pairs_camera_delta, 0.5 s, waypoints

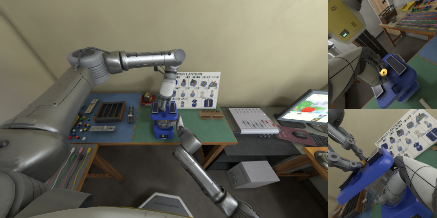R 0 49 675, -87 -15 47, 45 -64 62, 88, tips 10 -1 134, 25 103 136, 7 103 135, -11 104 131. L 0 -17 606, 0 69 72, 24 -70 67, 22, tips 16 -32 134, 26 -70 135, 7 -70 135, -11 -47 60. Base. Head 8 46. Camera 685, 0 -69 -72

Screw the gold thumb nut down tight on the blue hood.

R: position x=-1 y=+0 z=+0 rotation rx=+0.0 ry=+0.2 rz=-0.5 grip=-15 thumb thumb_x=+0 thumb_y=+25 thumb_z=+1 index index_x=+0 index_y=-11 index_z=+2 middle middle_x=+0 middle_y=-7 middle_z=+0 ring ring_x=+0 ring_y=-5 ring_z=+1 | L: position x=+0 y=-1 z=-6 rotation rx=-0.1 ry=-20.2 rz=-20.8 grip=+4 thumb thumb_x=+0 thumb_y=+2 thumb_z=+0 index index_x=+0 index_y=-1 index_z=+0 middle middle_x=+0 middle_y=-2 middle_z=+0 ring ring_x=+0 ring_y=+2 ring_z=+5 | base forward=+0 left=+0 turn_left=+0.0 | head pan=-0.2 tilt=+0.3
